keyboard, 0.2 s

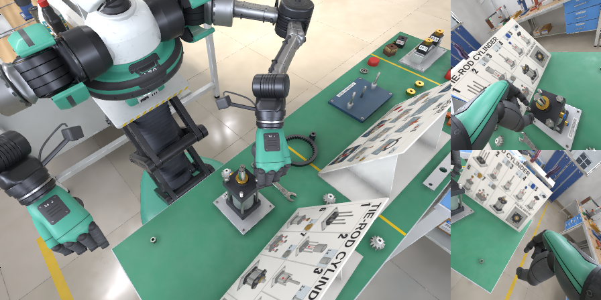R -295 519 196, -1 100 1, 71 2 -70, 21, tips 15 21 124, 15 72 125, 6 43 74, -10 40 66, -21 39 59. L 36 579 346, -14 99 -3, -10 1 99, 9, tips 15 -30 124, 15 -64 125, 7 -43 74, -10 -40 65, -21 -39 59. Base. Camera 733, -6 80 60, 100 8 0

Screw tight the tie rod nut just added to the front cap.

L> a1 w1 q15 x1
